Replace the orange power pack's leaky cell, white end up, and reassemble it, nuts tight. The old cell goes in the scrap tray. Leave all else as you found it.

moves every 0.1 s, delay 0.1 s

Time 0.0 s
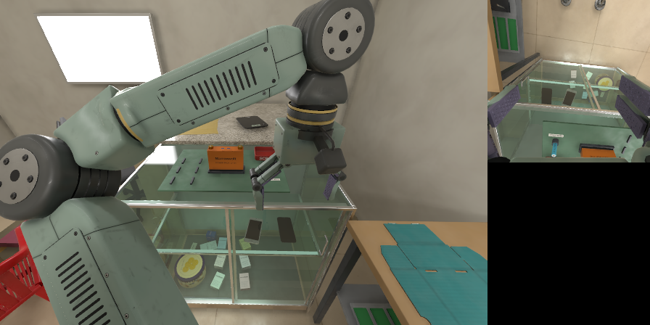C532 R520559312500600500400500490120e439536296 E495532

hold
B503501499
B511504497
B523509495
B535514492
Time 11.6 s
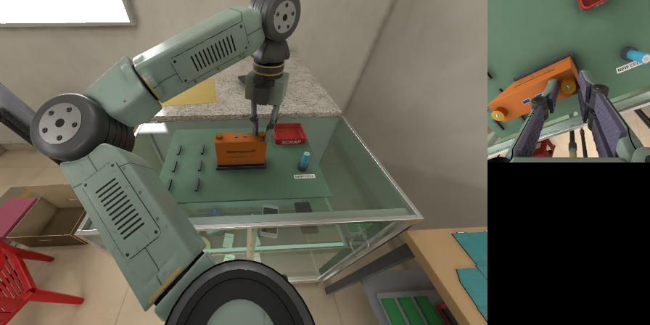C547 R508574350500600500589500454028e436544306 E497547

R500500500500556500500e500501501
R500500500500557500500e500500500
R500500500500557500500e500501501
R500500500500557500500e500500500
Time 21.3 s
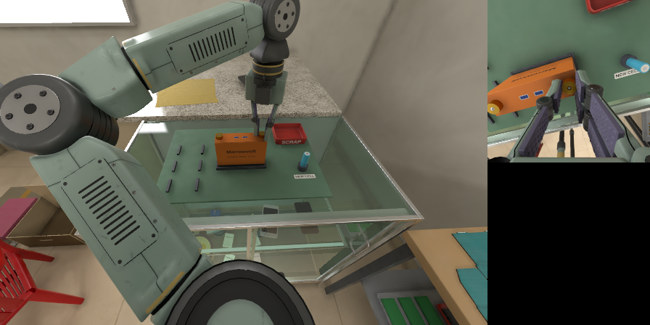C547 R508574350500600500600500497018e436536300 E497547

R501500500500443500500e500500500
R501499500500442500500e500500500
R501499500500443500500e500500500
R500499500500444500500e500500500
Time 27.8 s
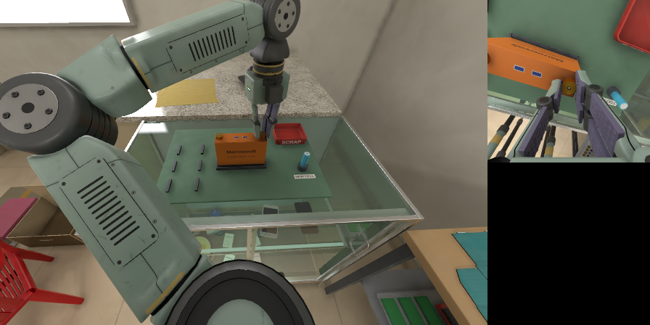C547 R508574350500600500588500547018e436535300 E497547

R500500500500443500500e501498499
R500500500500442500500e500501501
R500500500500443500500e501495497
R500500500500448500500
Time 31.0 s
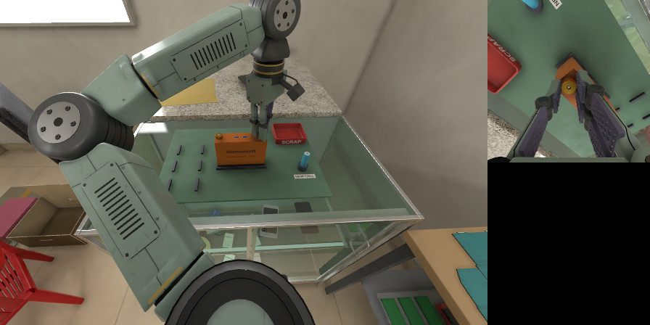C547 R508574350500600500433500426018e436544305 E497547

R500500500500451500500e500484490
R500500500500447500497
R500500500500447500497e501483489
R500500500500446500500e501488492
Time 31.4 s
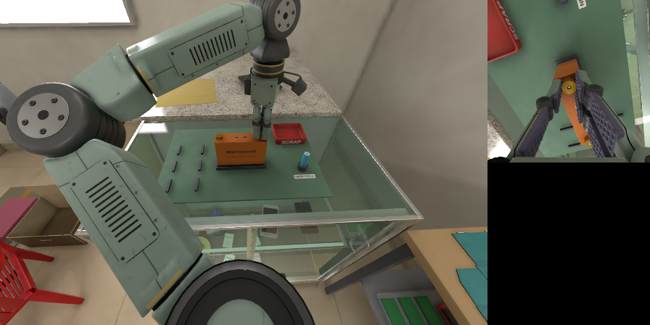C547 R508574350500600500492500400018e437536300 E497547

R500500500500447500500e500497498
R500500500500448500500e499505503
R500499500500448500500e500502501
R500499500500447500500e500500500
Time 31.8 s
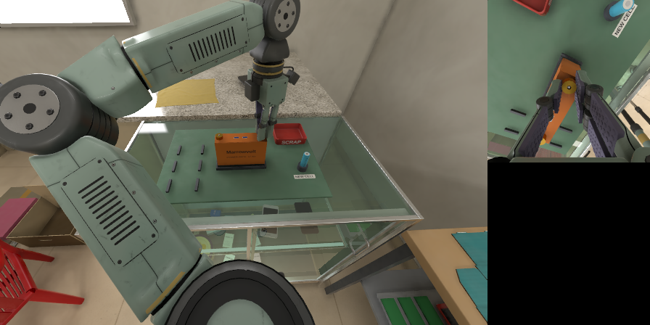C547 R508574350500600500557500417018e436536300 E497547

R500499500500446500500e500500500
R501499500500446500500e500498499
R501499500500446500500e500500500
R500499500500448500500e500498499
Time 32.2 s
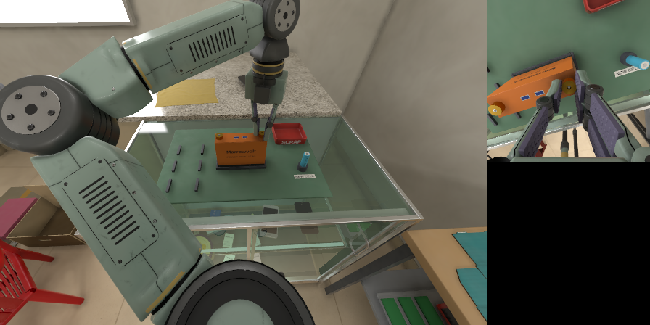C547 R508574350500600500600500491018e437536300 E497547

R500499500500447500500e500499499
R500499500500447500500e500500500
R500499500500447500500e500501501
R500499500500447500500e500501501
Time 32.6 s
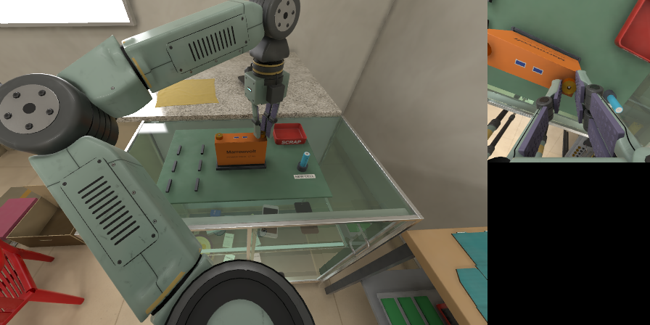C547 R508574350500600500584500555018e436536300 E497547

R500499500500446500500e500502501
R500499500500448500500e501497498
R500499500500447500500
R500500500500451500500e504480487
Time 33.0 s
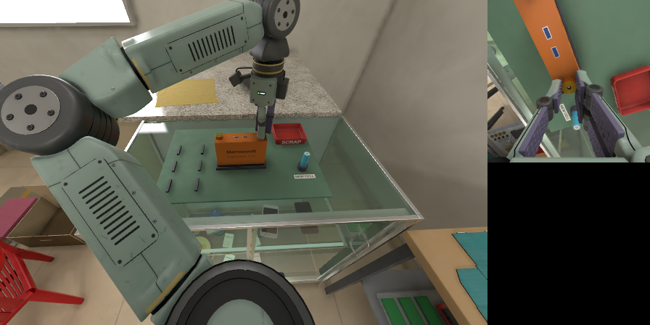C547 R508574350500600500521500598018e437536300 E497547

R500500499500468500500
hold
R500500500
hold
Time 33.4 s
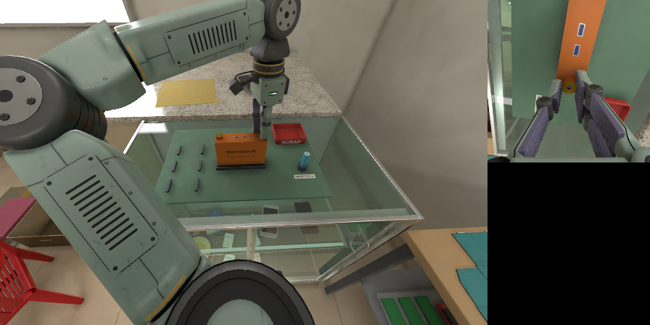C547 R508574350500600500474500597018e438530296 E497547

R500499500500501500500
R500492500500506500500
R500485500500512500500
R500484497500517500500
R500488493500522500500
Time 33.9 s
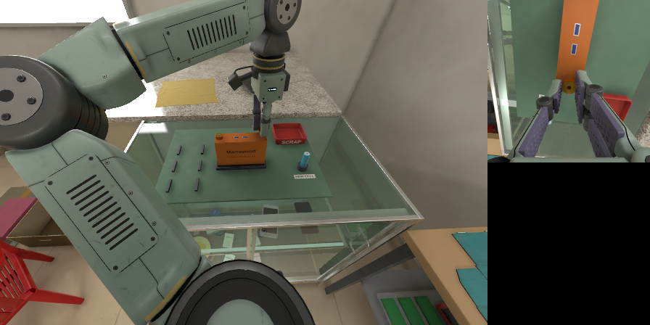C547 R508571350500600500483500598018e438530296 E497547

R499493488500533500500e495514507
R498498483500544501500e491522509
R498500479500549501500e491525510
R498501478500552500500
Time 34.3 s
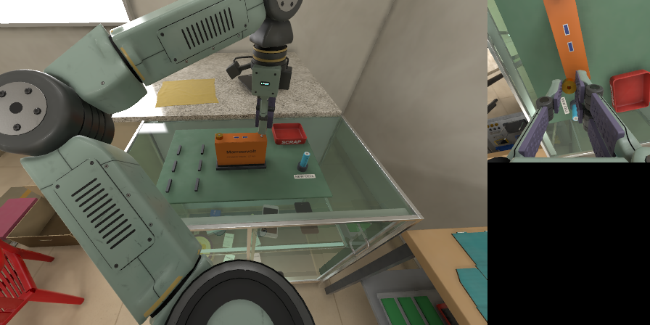C547 R508567345500600500528500596018e436535299 E497547

R499502479499552500500e492515502
R499504481499553500500e493504495
R499507483500553500500e493502493
R498511485500553500500e492507495
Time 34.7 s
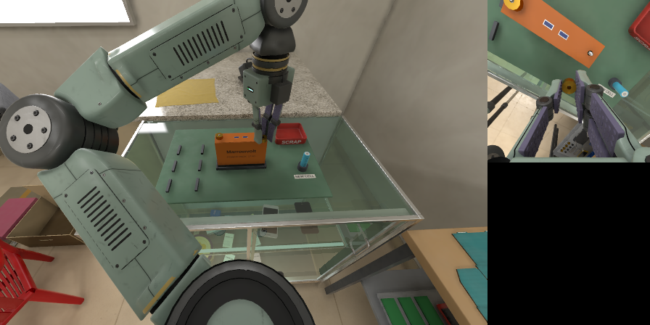C547 R508568336500600500586500550018e433542300 E497547

R499517489500553500500e493507496
R500521493499553500500e493507496
R500525496499553500500e494506496
R500528499500553500500e494508497
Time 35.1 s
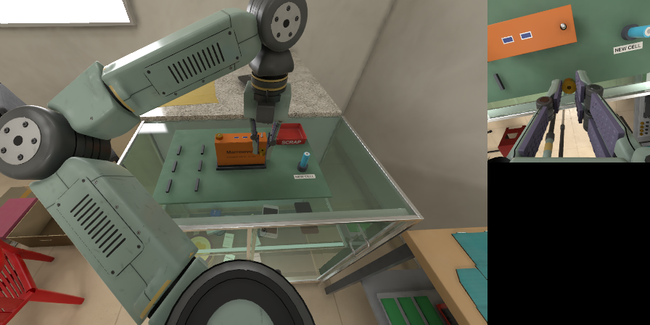C547 R507575331500600500597500476018e429545298 E497547

R499527500500552500500e494511499
R500527500500551500500e495512501
R500530500500546500500e495514501
R500533500500540500500e495507497
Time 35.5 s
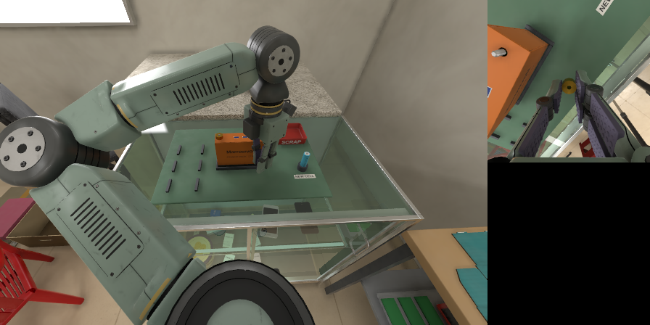C547 R507587331500600500553500415018e427549297 E497547

R500530500500530499500e495508497
R500522500500521500500
R500512500500511500500
hold
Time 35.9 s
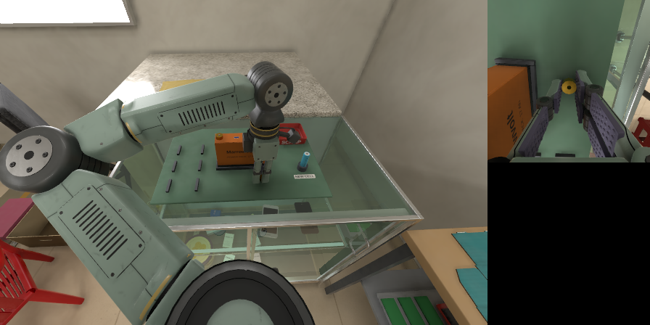C547 R507599331500600500509500400018e425553297 E497547

hold
hold
R500504500
R500507500
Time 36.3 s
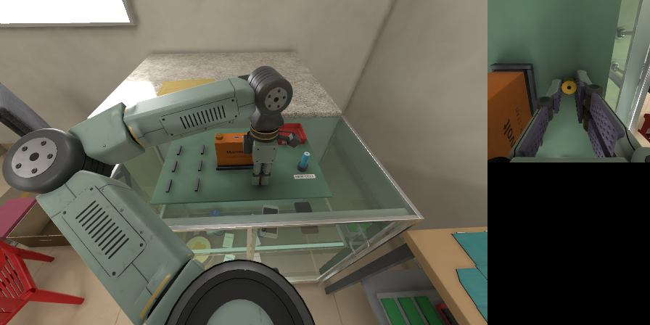C547 R507600331500600499506499400018e425554297 E497547

R500506500
R500502500500500500515
hold
hold
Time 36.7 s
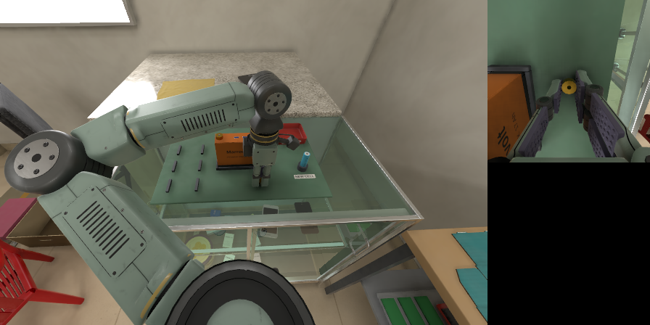C547 R507602331500600499506500400020e425555298 E497547

hold
hold
hold
R500490500500504500500
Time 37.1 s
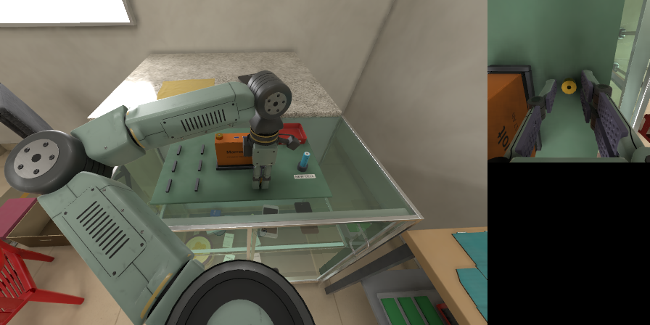C547 R507602331500600500506500400033e425555298 E497547

R500478500500511500500
R500466500500524500500e504483497
R500460500500536500500e506481498
R499452501500545500500e508477497
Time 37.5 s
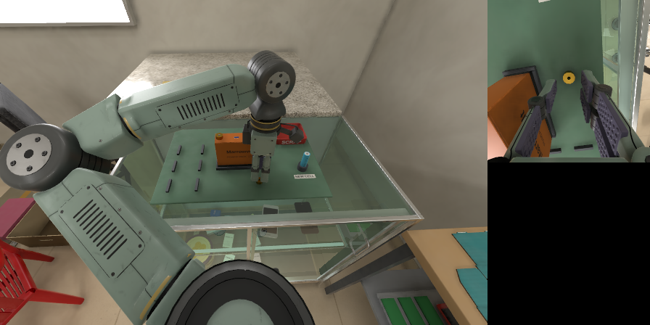C547 R507591331500600500482500402033e426552297 E497547

R498450502500551500500e509485503
R490455506500554500500e506489501
R480467512500554500500e500491493
R468481520500551501500e493505494
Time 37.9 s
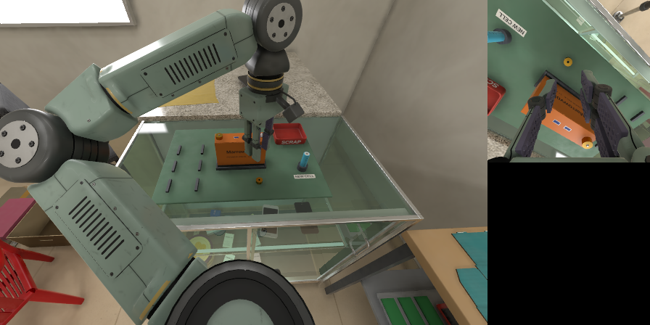C547 R504572333500600500420500439033e429545297 E497547

R460492525500549501500e489511492
R457500527499546500500e488501483
R457501526500543500500e489490476
R465500521501535501500e493489480
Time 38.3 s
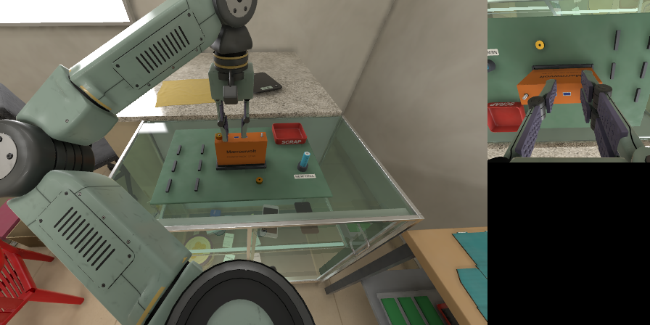C547 R488568343500600499400500505033e425546292 E497547

R476501515501525501500e496497491
R487502509500514501500
hold
hold
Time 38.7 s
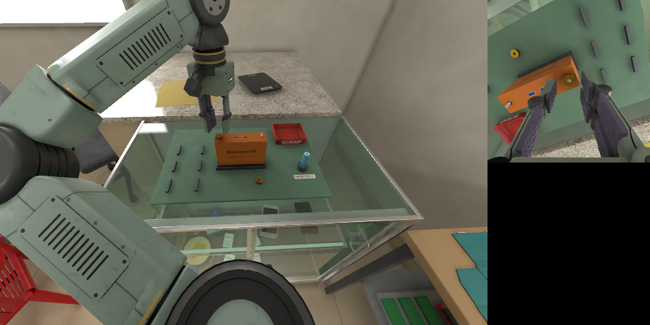C547 R479569348500600500407500536033e423544288 E497547

hold
hold
R500501500501502500500
R500502500501506500500
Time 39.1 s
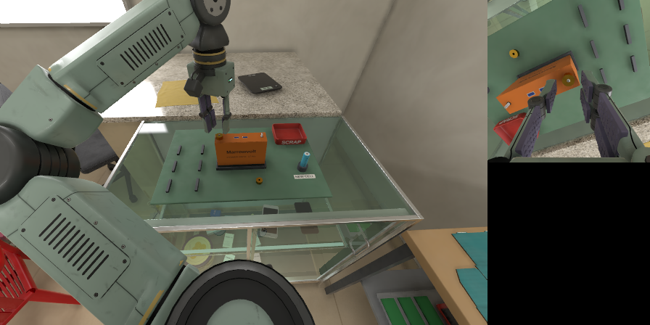C547 R479569348499600500407499536033e423544288 E497547

R500503500500509500500
R500505500500512500500
R500506500500512500500
R500507500500510500500
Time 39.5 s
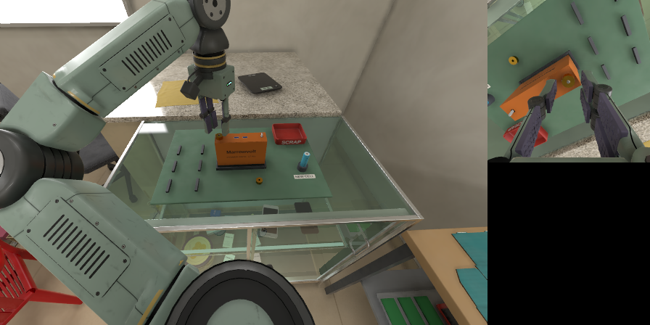C547 R479571348500600501413499549033e422547289 E497547

R500509500500506500500e498502498
R500512500e498498494
R500508500e498498495
hold
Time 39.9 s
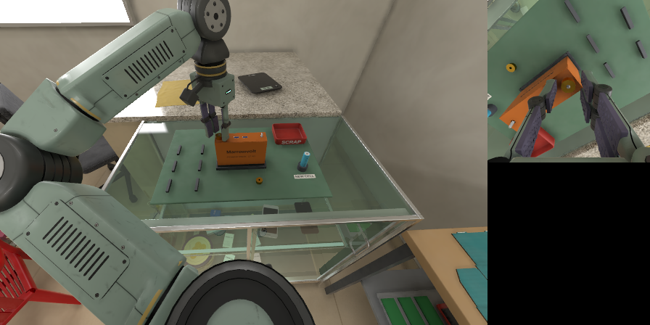C547 R479574348499600501417499556033e421548288 E497547

R500500500
R500500500500500500467
R500500500
hold
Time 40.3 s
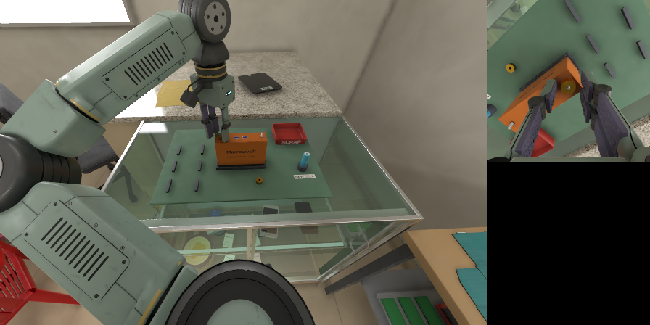C547 R479575348500600501417499556031e421548288 E497547

hold
hold
hold
hold
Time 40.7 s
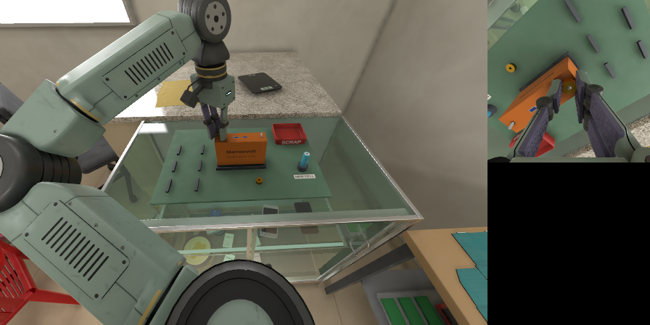C547 R479575348500600501417499556018e421548288 E497547

hold
hold
hold
R500500500500492500500
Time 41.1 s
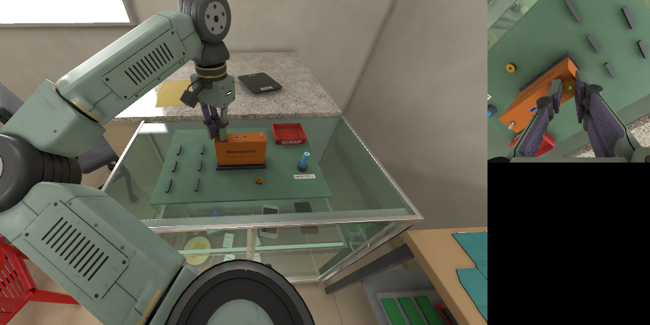C547 R479575348500600501417499556017e421548288 E497547

R500500500500481500500
R500500500500465500500
R499500500500452500500e504478487
R499500500500445500500
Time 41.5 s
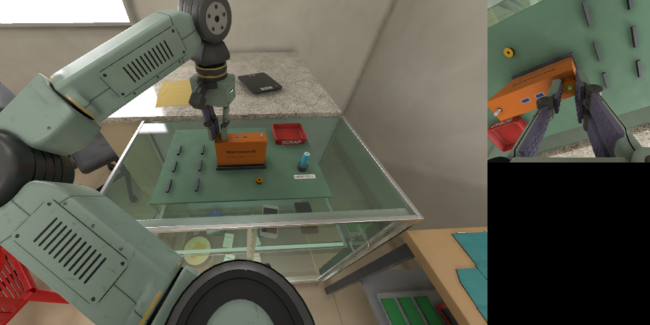C547 R479575348499600501403499523017e422545286 E497547

R499500500500444500500
R499500500500445500500e504485492
R499500500500444500500e501497499
R499500500500444500500e501498499
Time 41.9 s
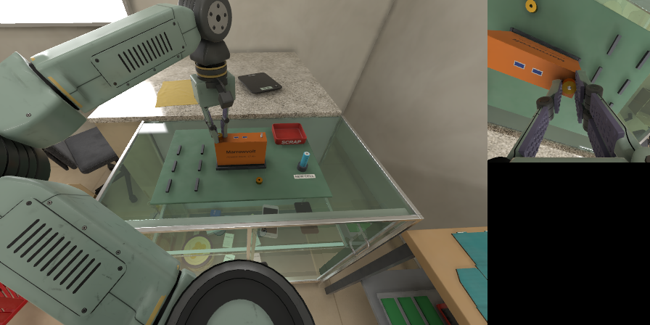C547 R479575348499600500417500445017e423536281 E497547

R499500500500445500500e500500500
R499500500500445500500e500498499
R500500500500445500500e500499499
R500500500500445500500e499503501
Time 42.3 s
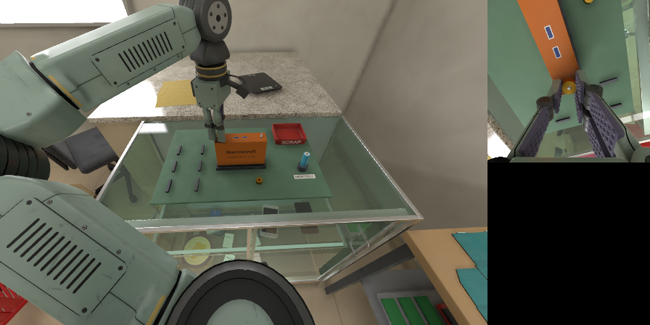C547 R479575348499600500493500400017e424536280 E497547

R500500500500445500500e499501500
R500500500500445500500e500499499
R500500499500445500500e500499498
R500500499500445500500e500500499
